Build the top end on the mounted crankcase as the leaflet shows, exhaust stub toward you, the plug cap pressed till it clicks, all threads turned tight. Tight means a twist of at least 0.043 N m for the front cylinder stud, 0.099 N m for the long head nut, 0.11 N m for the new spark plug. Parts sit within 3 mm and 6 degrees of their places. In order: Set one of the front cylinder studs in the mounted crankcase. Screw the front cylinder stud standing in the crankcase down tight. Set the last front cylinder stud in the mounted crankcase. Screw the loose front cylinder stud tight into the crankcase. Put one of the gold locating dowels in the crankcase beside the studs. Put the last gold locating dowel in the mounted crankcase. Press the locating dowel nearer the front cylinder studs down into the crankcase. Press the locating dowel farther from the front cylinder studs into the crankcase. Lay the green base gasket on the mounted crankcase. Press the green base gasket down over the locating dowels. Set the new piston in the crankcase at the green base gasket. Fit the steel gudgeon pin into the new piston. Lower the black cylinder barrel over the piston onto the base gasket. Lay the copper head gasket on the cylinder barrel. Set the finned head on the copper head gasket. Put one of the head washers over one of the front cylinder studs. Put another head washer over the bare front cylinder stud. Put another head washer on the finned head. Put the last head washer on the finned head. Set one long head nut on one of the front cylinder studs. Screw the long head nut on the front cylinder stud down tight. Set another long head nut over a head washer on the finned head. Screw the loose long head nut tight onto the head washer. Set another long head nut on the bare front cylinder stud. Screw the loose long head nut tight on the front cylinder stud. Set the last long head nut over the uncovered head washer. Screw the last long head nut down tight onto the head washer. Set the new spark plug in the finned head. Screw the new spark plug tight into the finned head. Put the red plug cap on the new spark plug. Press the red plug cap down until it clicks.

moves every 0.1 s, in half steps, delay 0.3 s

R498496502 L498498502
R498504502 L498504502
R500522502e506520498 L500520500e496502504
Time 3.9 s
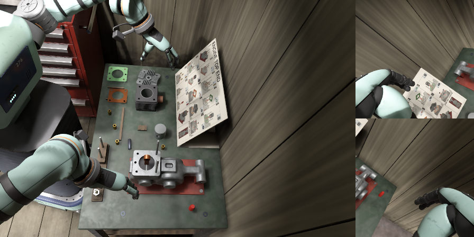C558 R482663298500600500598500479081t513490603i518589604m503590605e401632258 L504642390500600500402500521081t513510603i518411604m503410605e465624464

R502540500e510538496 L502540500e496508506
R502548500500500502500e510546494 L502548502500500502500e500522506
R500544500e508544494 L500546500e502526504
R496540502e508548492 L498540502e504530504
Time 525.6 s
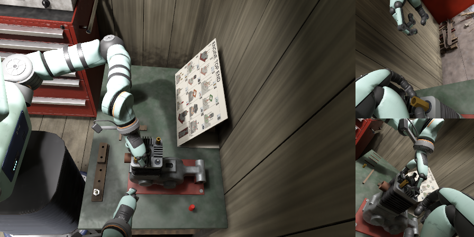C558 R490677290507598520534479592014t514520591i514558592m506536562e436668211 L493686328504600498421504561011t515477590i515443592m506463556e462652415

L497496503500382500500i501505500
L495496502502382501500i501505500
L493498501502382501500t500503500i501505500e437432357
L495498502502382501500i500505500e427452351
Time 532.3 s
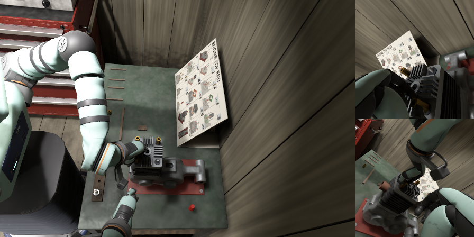C558 R490677289507598520534479592014t514520591i514558592m506536562e436668211 L492686328503600504429505430003t515473591i515452592m506463560e450621379

L498498504498550499500
L499498502500550500500
L501498503500550500500m500500498
L501498503500550500500
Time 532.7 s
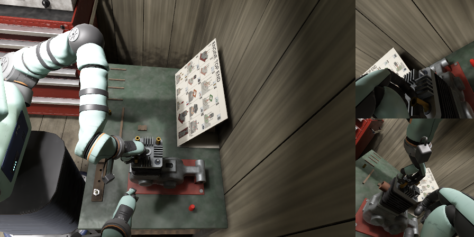C558 R490677289507598520534479592014t514520591i514558592m506536562e436668211 L492686328505600502408505461002t516472591i515452593m506463557e455626391

L499498502500550500500
L501498503498540499500m500499498
L499498502498520499500
L499498502501506498500
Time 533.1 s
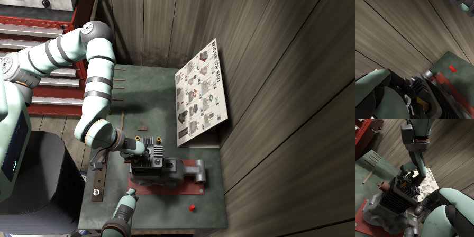C558 R490676290507598520534479592014t514520591i514558592m506536562e436668211 L492686328505600500400505498002t516472591i515452592m506463554e458634403

hold
hold
L499498502500516500500
L499498502500534500500
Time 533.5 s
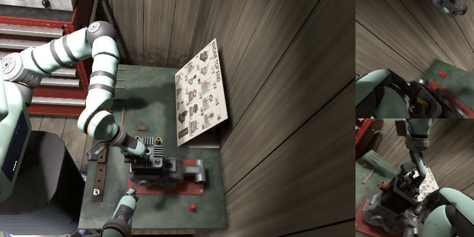C558 R490677289507598520534479592014t514520591i514558592m506536562e436668211 L492686328505600500401505512002t516472591i515452592m506462553e459636406

L499498502500542500500
L499498502498542499500
L499498502498542499500
L499498502500542500500
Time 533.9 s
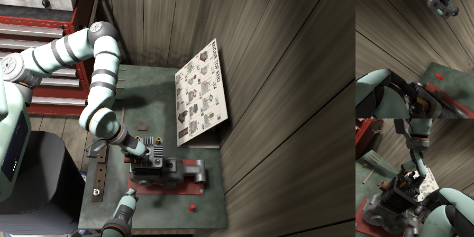C558 R490677290507598520534479592014t514520591i514558592m506536562e436668211 L492686328505600499404505528002t516472591i515452592m506462553e460641411

L497498501500540500500
L497498501500538500500
L497498501500524500500
L497498501498510499500
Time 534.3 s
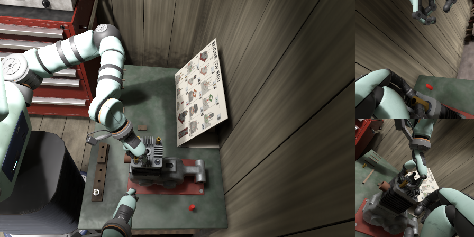C558 R490677290507598520534479592014t514520591i514558592m506536562e436668211 L493686328504600497418505556002t516472591i515451592m506462553e461648417

hold
hold
L497498501500514500500
L497498501500528500500
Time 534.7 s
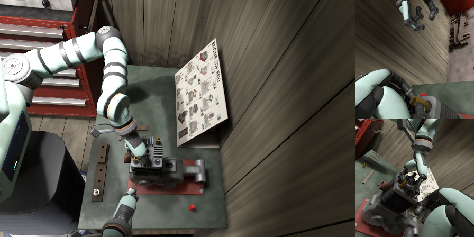C558 R490677290507598520534479592014t514520591i514558592m506536562e436668211 L493686328504600496427505568003t517472591i515451593m506462553e461651419

L496498500500532500500t501472476i508529470
L496498500500530500500
L496498500500520500500
hold
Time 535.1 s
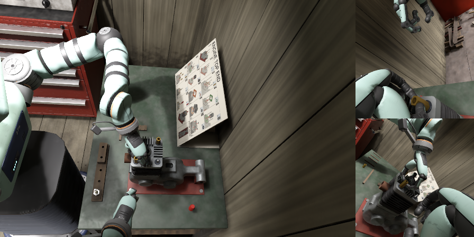C558 R491677290507598520534479592014t514520591i514558592m506536562e436668211 L493686328503600496436505576003t518472591i515451593m506462553e461654420

hold
hold
L497496501500500500500
hold
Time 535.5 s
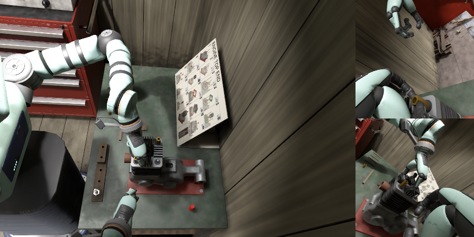C558 R490677290507598520534479592014t514520591i514558592m506536562e436668211 L493686328503600496444505583003t518472591i515451593m506462553e461656420

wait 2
Lt499481487i505522483
Lt499496498i501505498
Lt500501500i500499500
Lt500502500i500498500
Lt500502500i500497500
L497498503t500503500i500497500
Lt499506500i499493499m500501503
